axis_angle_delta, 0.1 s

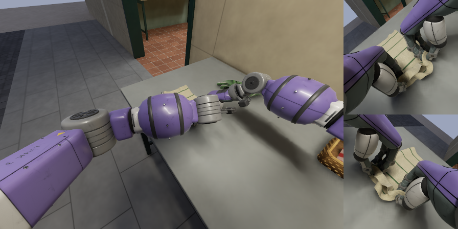R 580 -171 16, -6 8 -100, 62 79 2, 0, tips 16 43 122, 20 58 125, 4 59 124, -12 56 122. L 533 -101 17, 4 -9 -99, -97 -24 -2, 5, tips 16 -39 123, 21 -58 124, 4 -59 124, -12 -56 122. Base. Head 0 49. Camera 178 0 462, 66 0 -75, 0 -100 0

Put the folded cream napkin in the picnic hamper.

right position: 0.0 0.0 0.1; gripper: 0.0; thumb: 0.1 0.9 -0.3; index: 0.0 -0.7 -0.2; middle: 0.0 -0.1 0.0; ring: 0.0 -0.1 0.0
left position: 0.0 0.0 0.1; gripper: 0.3; thumb: 0.0 -0.1 0.0; index: 0.0 0.0 0.0; middle: 0.0 0.0 -0.1; ring: 0.0 0.1 0.0
base: 0.0 0.0 0.0
head: 0.1 0.0
